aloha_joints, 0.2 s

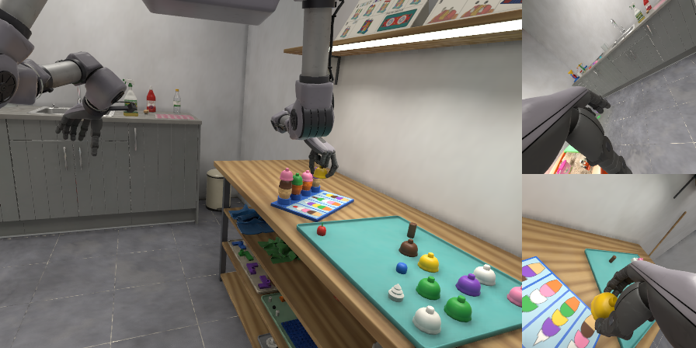R joints 2 7 86 -23 -110 125, 333 -416 937, 0 0 -100, -65 -76 0, 41, tips 15 18 124, 23 74 126, 5 74 125, -12 41 60, -27 39 54. L joints -30 23 132 157 76 -125, 312 333 1008, 9 22 -97, -76 -61 -21, 96, tips 15 12 123, 26 -105 124, 5 -106 125, -16 -106 122, -40 -102 103. Torso joints 662. Base. Camera -678 14 1211, 94 -20 -27, -19 -98 8
[-0.518, 0.400, 2.312, 2.737, 1.321, -2.189, 1.00, 0.015, 0.012, 0.123, 0.026, -0.105, 0.124, 0.005, -0.106, 0.125, -0.016, -0.106, 0.122, -0.040, -0.102, 0.103, 0.030, 0.123, 1.497, -0.395, -1.928, 2.179, 0.43, 0.015, 0.018, 0.124, 0.023, 0.074, 0.126, 0.005, 0.074, 0.125, -0.012, 0.041, 0.060, -0.027, 0.039, 0.054, 0.662, 0.000, 0.000, 0.000]

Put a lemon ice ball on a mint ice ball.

[-0.517, 0.400, 2.311, 2.739, 1.322, -2.189, 1.00, 0.015, 0.012, 0.123, 0.026, -0.105, 0.124, 0.005, -0.106, 0.125, -0.016, -0.106, 0.122, -0.040, -0.102, 0.103, 0.182, 0.076, 1.408, -0.458, -1.978, 2.143, 0.28, 0.016, 0.023, 0.124, 0.023, 0.071, 0.125, 0.005, 0.072, 0.125, -0.011, 0.041, 0.060, -0.027, 0.039, 0.054, 0.662, 0.000, 0.000, 0.000]
